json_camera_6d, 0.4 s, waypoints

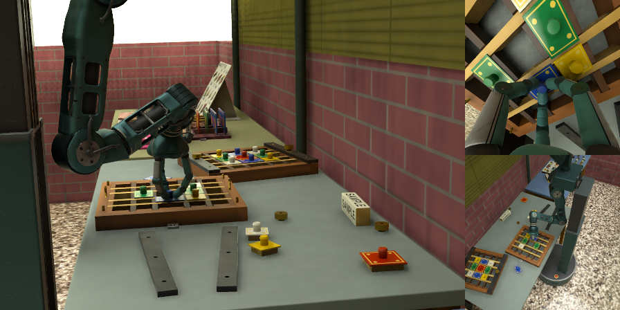R -153 91 1609, 1 97 22, 52 19 -83, 13, tips 0 -15 151, 13 7 151, -12 7 151. Base. Camera 438, -3 -98 -19
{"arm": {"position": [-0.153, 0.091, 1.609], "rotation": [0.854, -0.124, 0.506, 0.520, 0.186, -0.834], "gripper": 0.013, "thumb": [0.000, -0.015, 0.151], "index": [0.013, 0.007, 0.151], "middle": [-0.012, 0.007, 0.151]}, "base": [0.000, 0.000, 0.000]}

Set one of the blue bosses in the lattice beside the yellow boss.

{"arm": {"position": [-0.153, 0.092, 1.609], "rotation": [0.854, -0.123, 0.506, 0.521, 0.186, -0.833], "gripper": 0.021, "thumb": [0.000, -0.020, 0.152], "index": [0.016, 0.009, 0.151], "middle": [-0.015, 0.009, 0.151]}, "base": [0.000, 0.000, 0.000]}
